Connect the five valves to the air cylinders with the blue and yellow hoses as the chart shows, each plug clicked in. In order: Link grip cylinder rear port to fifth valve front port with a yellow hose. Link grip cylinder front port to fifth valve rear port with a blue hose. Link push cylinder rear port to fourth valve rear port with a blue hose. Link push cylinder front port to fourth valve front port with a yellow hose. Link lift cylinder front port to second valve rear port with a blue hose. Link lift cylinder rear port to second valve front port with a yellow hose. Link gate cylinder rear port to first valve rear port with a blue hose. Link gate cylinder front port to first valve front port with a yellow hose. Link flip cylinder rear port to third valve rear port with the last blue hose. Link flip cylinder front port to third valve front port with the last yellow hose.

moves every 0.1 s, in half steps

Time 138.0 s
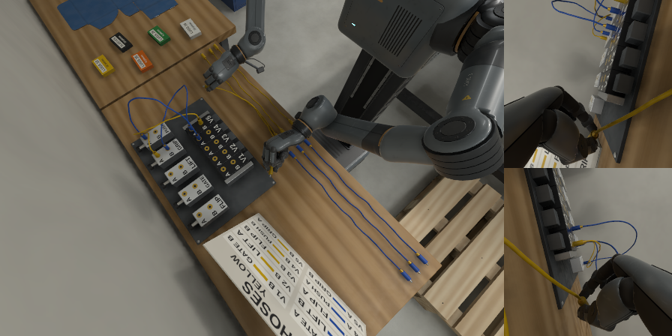C569 R450670396429571500460459418000t516535623i524558625m506544566r487540559e501606496 L505671313482573434590539519000t515465623i524443625m506456566r487459559e580591294

R523486525478518477500t503515495i499486494m500500497e507458511 L507476502528486512500t505487496m500500497r500499498
R501490514478518477500t504516494i499484493m500501498e501466504 L498476507528486512500
R474498503476518477500t504514495i499485494m500501498r500501499 L489478515528486512500
R451504494476518477500t503508498i499491497 L485480522526486512500t505492498i499509497m500499499r500499499e500500500
R430510483478520477500r500501499 L480482528526486512500
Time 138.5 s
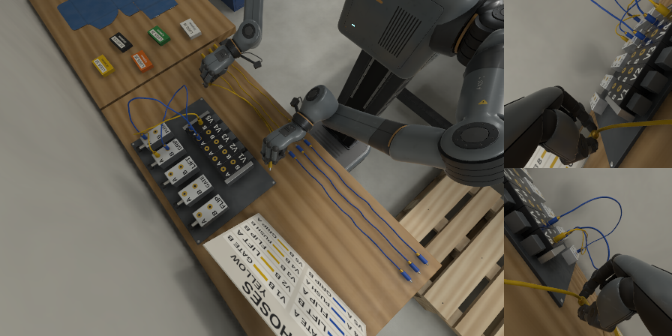C569 R445670398446584493438454437000t516535623i524558625m506545563r487542557e502601497 L504665318481586452582541541000t516465623i524443625m506456564r487458557e585591291

R417512476478520477500t503511497i499489496 L475482531526486512500r500499499
R410514469478518477500t504514496i499487495 L473484534525486510500i499510496
R407514468478518477500t504516495i499485494 L471484534525488510500
R415512472476518477500t504517494i498483493e476538461 L473486534526488512500t502491497e482510509
R426508477476518477500t504519493i498481492 L477488533526486512500t502489497i499511496
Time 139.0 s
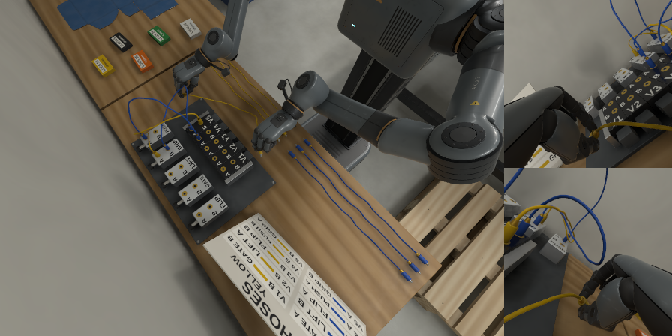C569 R422674389463591482419459458000t516536623i524558625m506545563r486542556e496613488 L496661327476593471571537560000t517466623i524443625m506455563r486457556e582594293

R443502486478518479500t505520492i499480491 L481488530528486512500t502491497i499510496
R461496491478518479500 L482490527528486512500
R482488501476518477500 L487490522528486513500
R500482508476518477500t505516494i498483492 L491494521530486513500
R518476514478518477500t505510497i499489496r500501500 L493494520531484515500e504518499
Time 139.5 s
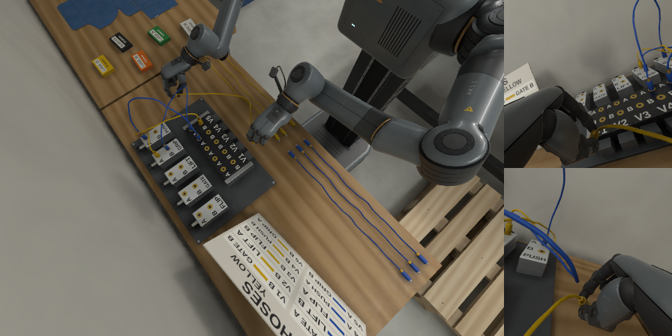C569 R417671388479592467406472481000t515536623i524557625m506545563r486542556e494615485 L492659335468594492558526577000t517466623i524443625m506455563r486457556e581599293

R527472516478518477500t504508498i499491497 L492494518531484515500e504514499
R529468517478518479500 L489490521533484514500
R531466515478518477500 L485488522532484513500
R530464513478518477500 L482484525530484513500
R530462511478518477500 L478482528531484515500t503488497i499511496
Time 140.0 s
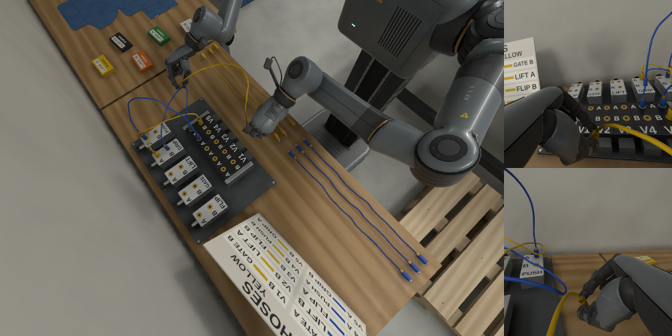C569 R425662392492586450400491501000t516535623i524558625m506545563r486543556e498605492 L487656342455589513543508590000t517466623i524443625m506455563r486457556e581604293

R531460509478518477500e513442519 L472478530531484515500t503490498i499509497e497516503
R533456508478516479500 L471476530531484515500t503488497i499511496
R531458507481516480500t503511497i499490496 L471478530528486513500t504487496i499514495
R526464506483514482500t503510497i499491496 L476480527525488510500t504485495i499517493
R520472505486510485500 L481484521520490507500t504483494i499518492
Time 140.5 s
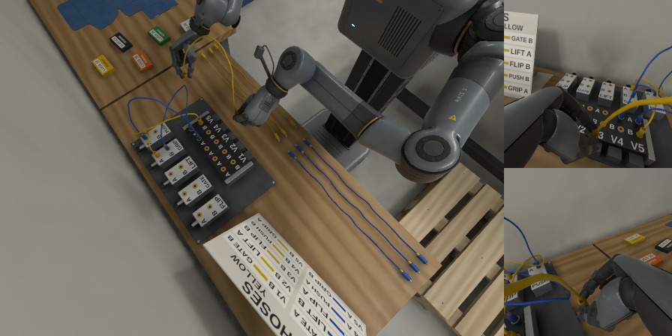C569 R433652393498577436402511516000t517535623i524558625m506545563r486543556e502590496 L479650350443577528531489594000t517465623i524443625m506455563r486457556e578609297

R515478502489506488500 L485488516516492506500t504485495i499516493
R508488500494504493500 L492494508t504487496i499514494
Lt503491497i499509496
R500498500 L500500500500500502500
hold
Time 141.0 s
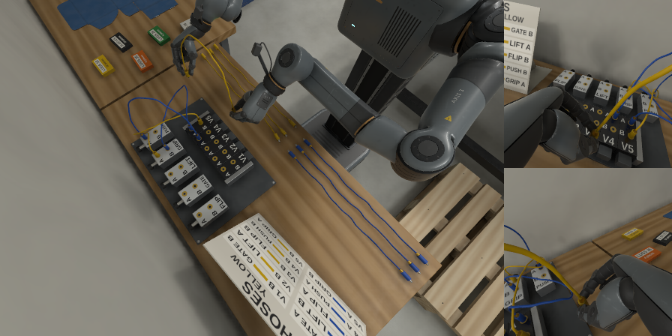C569 R435650393500574433403516518000t517535623i525558624m506545563r486543556e503584496 L478649352440574530528484595000t517465623i524443625m506455563r486457556e577611298

hold
R502500500 L500498500
Re501512504
Re502530510
R499500502e506544515
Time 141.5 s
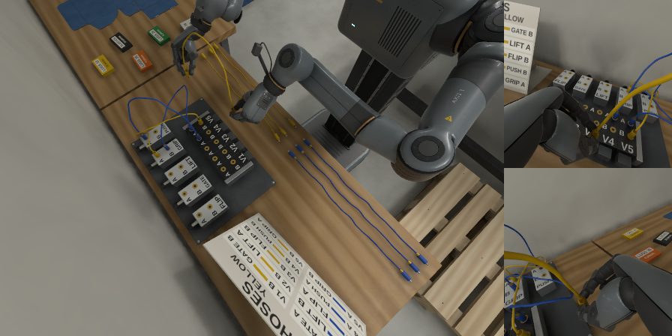C569 R435650393500574433403516518000t517535623i525558624m506545563r486543556e503587497 L478649352440574530528484595000t517465623i524443625m506455563r486457556e577611298

Re508556516
R500500502e507568513 Le498496500
Re511576512
Re512582505
R500502502e513578501
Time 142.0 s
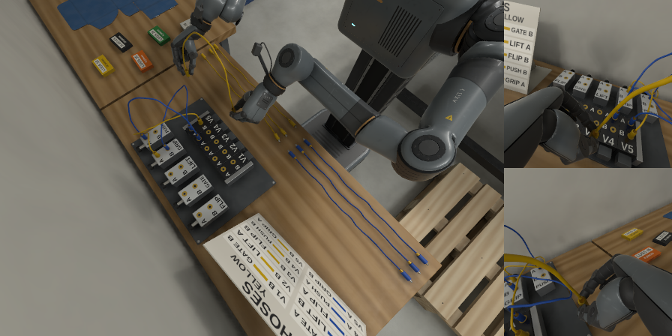C569 R435649393500574433403516517000t517535623i525558624m506545563r486543556e506605500 L478649352440574530528484595000t517465623i524443625m506455563r486457556e577611298

hold
hold
hold
hold
R481498488500496498500 L502500500
R461498477500492498500 L502502500
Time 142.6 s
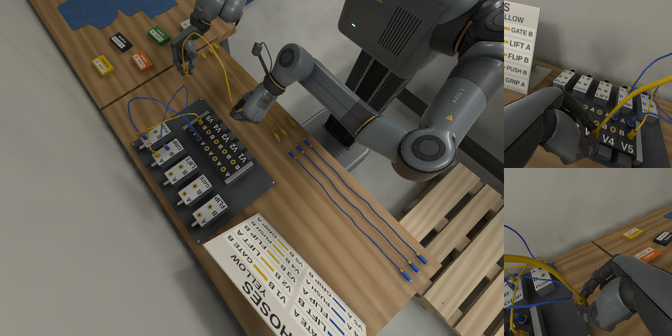C569 R434649393501574433403516516000t517535623i525558624m506545563r486543556e506610499 L478649352440574530529484595000t517465623i524443625m506455563r486457556e577611298

R442496467499488496500i499489496
R432496461499486494500t504512496i499487495 L500504498
R421492456499480494500t504514495i499485494 L501502498
R414490454499476494500t504516494i499483493 L501500498
R413488450497474495500t504518493i499481492 L501500496
